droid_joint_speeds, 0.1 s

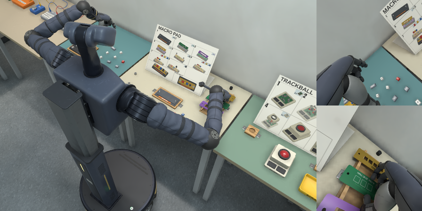R joints 35 54 -45 90 41 -55 35, 591 -361 11, 0 0 -100, 100 -6 0, 23, tips 16 20 106, 17 73 107, 6 43 69, -10 41 61, -22 40 55. L joints 32 80 -15 117 77 -74 21, 480 381 262, 0 0 -100, -98 17 0, 72, tips 15 12 123, 15 -105 124, 6 -44 75, -10 -40 66, -22 -39 60. Torso joints 697. Base. Camera -413 -671 1236, 50 37 -78, 59 -80 -1

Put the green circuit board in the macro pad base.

[0.05, 0.04, 0.03, 0.08, 0.05, -0.10, -0.01, 0.91, 0.000, 0.000, 0.000, 0.000, 0.000, 0.000, 0.000, 0.000, 0.000, 0.000, 0.000, 0.000, 0.000, 0.000, 0.000, 0.00, 0.00, 0.00, 0.00, 0.00, 0.00, 0.00, 0.25, 0.000, 0.000, 0.000, 0.000, 0.000, 0.000, 0.000, 0.000, 0.000, 0.000, 0.000, 0.000, 0.000, 0.000, 0.000, 0.001, 0.000, 0.000, 0.00]
